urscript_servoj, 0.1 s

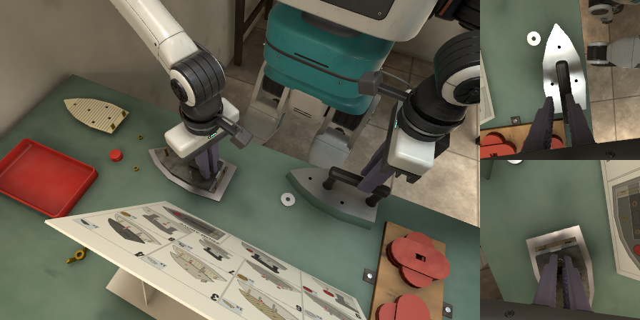R joints 103 23 -114 102 -81 69 1, 432 -80 37, 0 0 -100, 96 -29 0, 9. L joints 104 58 -97 133 -81 89 -8, 327 211 121, 0 0 -100, -99 -14 0, 21. Torso joints 317. Base. Camera 666 118 580, -46 -24 -86, -52 85 4
servoj([1.7972, 0.4034, -1.9923, 1.7720, -1.4208, 1.2098, 0.0163]) # right
rq_move(236) # right
servoj([1.8146, 1.0143, -1.6872, 2.3145, -1.4134, 1.5510, -0.1433]) # left
rq_move(214) # left
set_torso([0.317])
set_base([0.000, 0.000, 0.0000])

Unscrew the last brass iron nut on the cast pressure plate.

servoj([1.7764, 0.4133, -1.9659, 1.7763, -1.4405, 1.2319, -0.3874]) # right
rq_move(242) # right
set_base([0.000, 0.000, -0.0001])
